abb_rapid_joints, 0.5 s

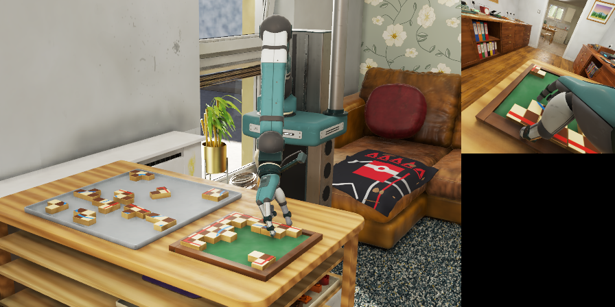R joints -29 48 104 -15 39, 594 335 31, 1 43 -90, 100 -1 0, 45, tips 16 5 124, 15 87 126, 6 44 66. Torso joints 561. Base. Camera 1786 1024 610, -79 -56 -27, -58 82 0
MoveAbsJ [-29.1,47.7,103.6,-15.4,38.5], vmax, fine, tool0;
g_MoveTo 44.9;
Set_thumb [15.6,5.1,124.3];
Set_index [15.2,86.5,125.8];
Set_middle [6.4,43.7,66.5];
Set_torso [561.0];
Set_base [0.0,0.0,0.0];

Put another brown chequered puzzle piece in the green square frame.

MoveAbsJ [-27.4,41.6,107.6,-12.9,37.4], vmax, fine, tool0;
g_MoveTo 45.0;
Set_thumb [15.6,5.5,124.3];
Set_index [15.3,87.3,125.8];
Set_middle [6.5,43.3,74.0];
